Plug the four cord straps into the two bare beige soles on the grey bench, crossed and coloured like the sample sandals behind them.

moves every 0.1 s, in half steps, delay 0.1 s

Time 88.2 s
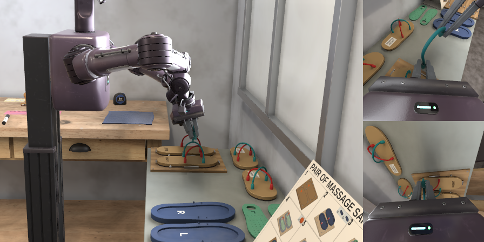C516 R516623639529593523404526513010e481537552 L518631661535564432411500454011e449576767

R483516583518530501500 L511498587498518500500
R481516583518530501500 L510498590498518500500
R481514585518532501500 L510500590498518500500
R482514591520530501500e529522580 L509500588498518498500
R482514595520530503500 L511500585498518498500
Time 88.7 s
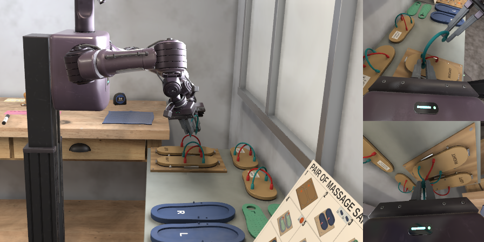C516 R512627663536589529413520545010e491542570 L521631687523563426405499470011e440569773

R484514597520530503500 L511500585498516500500
R486522593520528503500 L509510580498516500500
R485538587520528503500e507544584 L506526572498516500500
R485552575520526503500e503548572 L506544558498516498500
R484564557520524503500 L505558542498516498500
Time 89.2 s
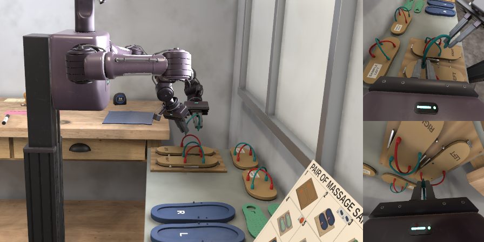C516 R508635690542584534429507570010e496551595 L524636710512560421401500485011e441567773

R486566535516518501500 L502562524498512500500
R493558514508510499500 L501554508500506500500
R496542502 L498540502
R496524498e499506508 L496522500
R498510498e498500506 L496512498
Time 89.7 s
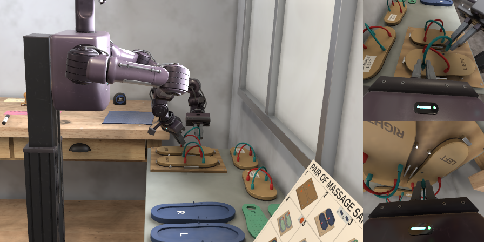C516 R506651697545581537438499578010e494564604 L525650715506559420400500493011e450571768

R500506498 L498508498
R500504496 L498506498
R500504496
L498500496
R498500498 L498500496
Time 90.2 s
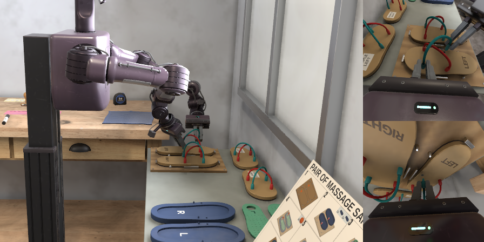C516 R506653697545581537438499578010e494565604 L525652715506559420400500493011e451572767

R496500498 L498500498
hold
R498500498
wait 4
R500498496 L496498496
R500498494 L496498494
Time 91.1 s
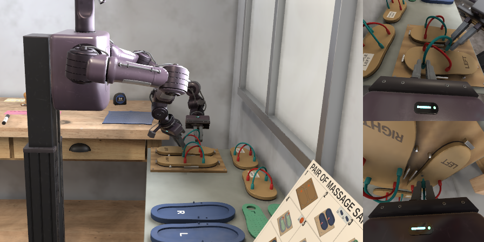C516 R506653697545581537438499578010e494565604 L525652715506559420400500493011e451572767

hold
hold
hold
R498502496502500500500 L498502494
R498508494502500498500 L499508490
R498510494 L499510492502500498500
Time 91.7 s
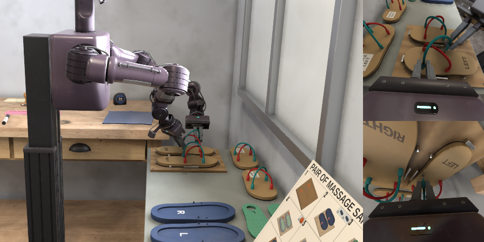C516 R506653697545581537438499578010e494565604 L525653714506559420400500493011e451572767

R496512498 L498512496
R496512500 L496512498
R498512500 L496512498
R500514498 L496514498
R500520496 L496522498
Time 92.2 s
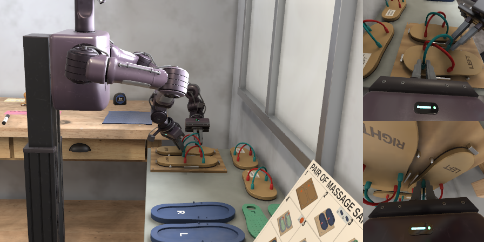C516 R506656696546580537438499578011e494567604 L525656714507560420400501492011e451574766

R498528496 L498528498
R498532494e499508508 L496532500
R498530494496498504500 Le510504493
L496522498
hold
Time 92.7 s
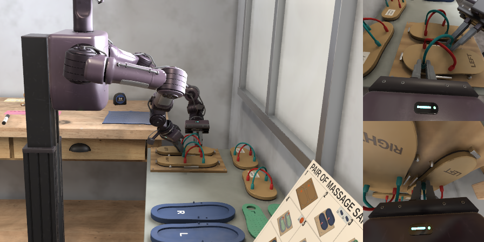C516 R506658697548579539438499578011e494567604 L525658714507558419400502493011e453574765

hold
R500518494496500504510
R498510496496500504509 L498512496
R498502496 L498504496
R498500496 L498502496504500502500
R498494498
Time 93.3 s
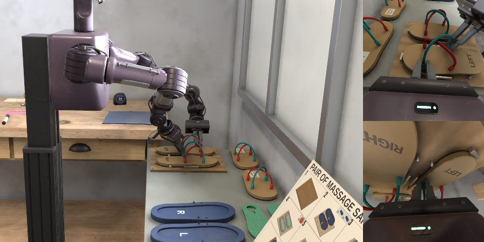C516 R506659697547580538437499578011e494567604 L525658714506559419400501493011e453574765

R504474506 L496502496
R513456511
R510468507
R502488500
hold
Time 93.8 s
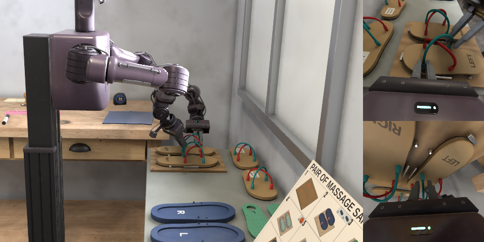C516 R508653699546580538438499578020e494565604 L525658714506559420400501493011e452574766

R498498498
hold
L496502496
hold
hold
R498498498500500500480
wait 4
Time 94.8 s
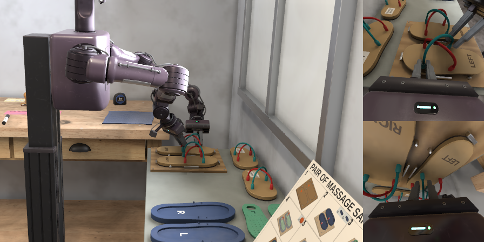C516 R508652699546580537438499578019e494565604 L525658714507559420400501493011e452574766

hold
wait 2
R498502498
R498506498
R498510496
R498516496
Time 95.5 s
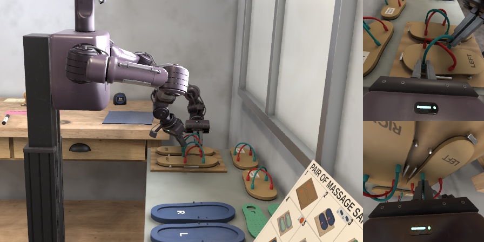C516 R508652699546580538438499578005e494565604 L525658714507559420400501493011e452574766

R498522494e498506506
R496528492e498508506
R496526494e498508506
hold
hold
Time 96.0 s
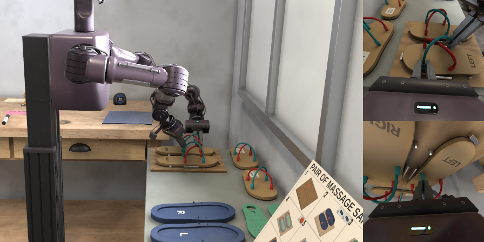C516 R508654699548579539438499578005e494565605 L525658714507560420400501492011e452574766

R494532494
R494536492
hold
hold
R494522494
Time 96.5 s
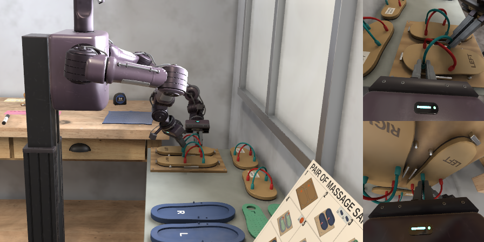C516 R508654699549578539438499578005e494566605 L525658714507560420400501492011e453574765

R496508496
R496498496 L496496496
R496492496 L496490496
R496498498 L496492496
R498504498 L496500496
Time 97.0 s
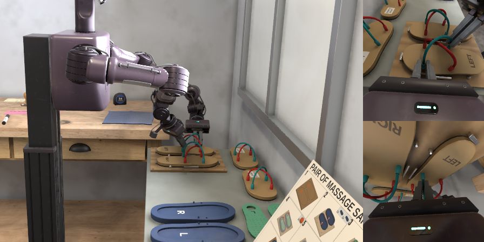C516 R508653698546580538438499578005e494565604 L525657714506560420400500493011e452573766

hold
hold
hold
R498502496500500500531 L498500494500502500525
hold
hold
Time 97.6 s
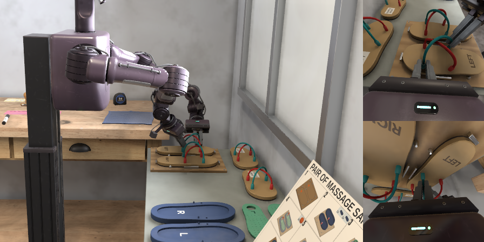C516 R508653699546580538438499578005e494566604 L525657714506560420400501493011e452573766

R498502498
hold
hold
hold
hold
R494490494 L496492506
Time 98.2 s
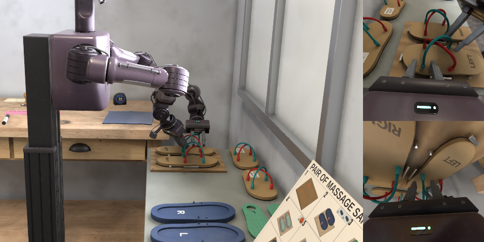C516 R508654699546580538438499578036e494566605 L525657713506560420400501493036e452573766

R487474489e505484492 L495478518
R479456481e507476486 L492462531
R470442476e507474482 L488448539
R468434470e507472478 L481440541
R470428466500500500500e502468476 L472430536
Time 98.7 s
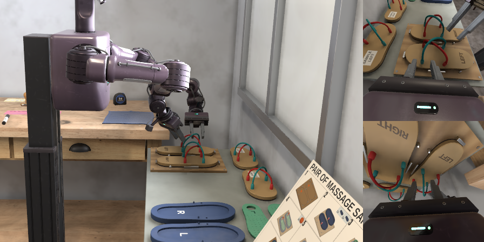C516 R503643694546580538437499578036e495561601 L523648721506560420400501493036e450569769

R470428466e503468478 L468430528
R472434468e501468482 L469434522
R476446473e499470488 L473446518
R481458479 L479458515
R489472487 L487472509
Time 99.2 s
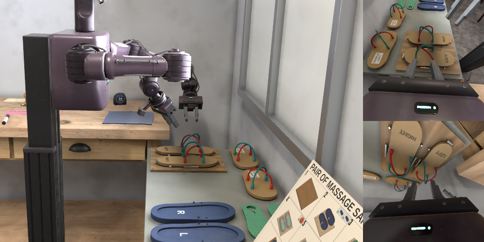C516 R496626686546580538437499578036e496552595 L516631729506560420400501493036e439561775

R496488492
hold
hold
hold
hold
hold
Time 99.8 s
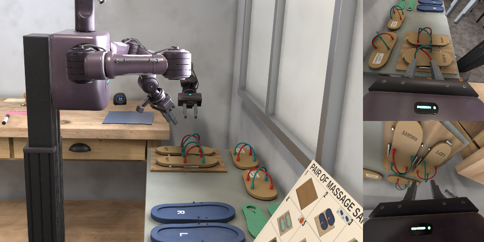C516 R495623685546580538437499578036e496550595 L515629730506560420400501493036e437559776

hold
R496500498
hold
R498498498
hold
R498498498
hold
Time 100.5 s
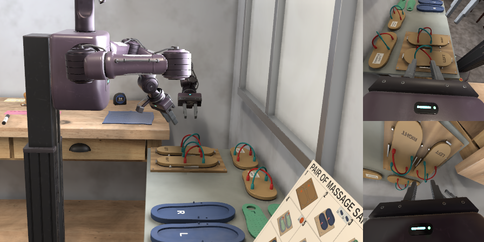C516 R495623685546580538437499578036e496550595 L515629730506560420400501493036e437559776

hold
hold
hold
hold
hold
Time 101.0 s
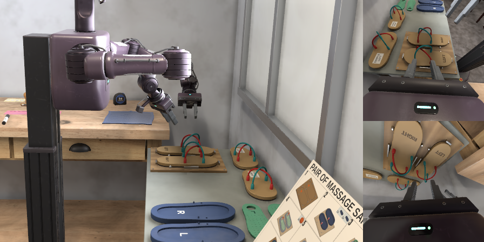C516 R495623685546580538437499578036e496550595 L515629730506560420400501493036e437559776

done
